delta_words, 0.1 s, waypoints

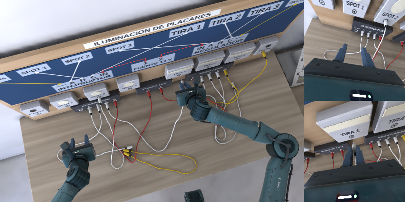R 139 1090 375, -18 70 69, 97 0 25, 11. L -281 1085 144, -20 70 68, 96 0 28, 44. Base. Camera 1269, 0 96 27, 100 0 0

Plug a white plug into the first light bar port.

R left 2 away 4 tipaway 0 close 11 L right 1 tipaway 0 B500500500
